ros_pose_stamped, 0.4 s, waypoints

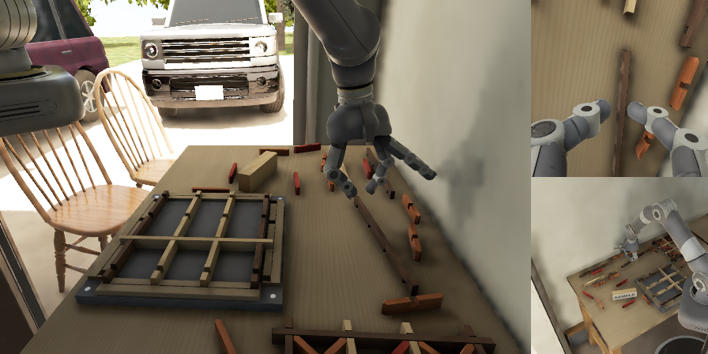R 585 -382 82, 14 -8 -99, 86 -49 16, 18, tips 0 -22 176, 30 124 157, 0 19 178, -30 125 157. Base. Camera 92 -755 396, 51 74 -44, 82 -58 -3
pose: {position: {x: 0.5846, y: -0.3822, z: 0.0815}, orientation: {x: 0.863, y: 0.499, z: 0.041, w: 0.070}}
gripper: {position: 0.0176}
thumb: {thumb_x: 0.0000, thumb_y: -0.0216, thumb_z: 0.1762}
index: {index_x: 0.0303, index_y: 0.1241, index_z: 0.1574}
middle: {middle_x: 0.0000, middle_y: 0.0193, middle_z: 0.1779}
ring: {ring_x: -0.0303, ring_y: 0.1248, ring_z: 0.1569}
base: {forward: 0.0000, left: 0.0000, turn_left: 0.000}

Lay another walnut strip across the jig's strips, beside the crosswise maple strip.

pose: {position: {x: 0.5882, y: -0.3848, z: 0.0674}, orientation: {x: 0.867, y: 0.492, z: 0.042, w: 0.074}}
gripper: {position: 0.0180}
thumb: {thumb_x: 0.0000, thumb_y: -0.0218, thumb_z: 0.1761}
index: {index_x: 0.0303, index_y: 0.1252, index_z: 0.1564}
middle: {middle_x: 0.0000, middle_y: 0.0194, middle_z: 0.1779}
ring: {ring_x: -0.0303, ring_y: 0.1244, ring_z: 0.1575}
